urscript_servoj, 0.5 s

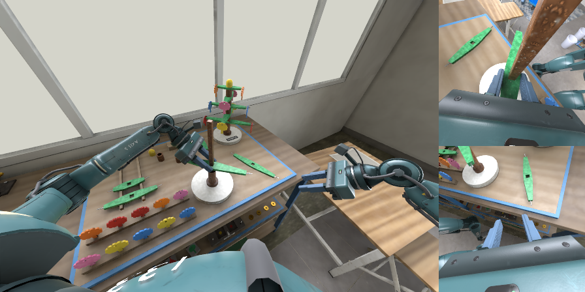R joints 31 58 -33 109 -88 64 -39, 462 -200 121, 25 66 -71, 94 -35 0, 42. L joints 45 44 -42 97 -79 79 -58, 461 124 139, -6 -74 -67, -100 8 0, 33. Torso joints 389. Base. Camera 113 18 527, 75 16 -64, 21 -98 0
servoj([0.5390, 1.0147, -0.5766, 1.9007, -1.5381, 1.1184, -0.6886]) # right
rq_move(157) # right
servoj([0.7854, 0.7616, -0.7289, 1.6884, -1.3865, 1.3752, -1.0063]) # left
rq_move(178) # left
set_torso([0.389])
set_base([0.000, 0.000, 0.0000])

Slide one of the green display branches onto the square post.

servoj([0.5396, 1.0138, -0.5770, 1.8996, -1.5383, 1.1190, -0.6888]) # right
servoj([0.7580, 0.7566, -0.7422, 1.6701, -1.4037, 1.3536, -1.0397]) # left
rq_move(252) # left
set_base([0.000, 0.000, -0.0001])
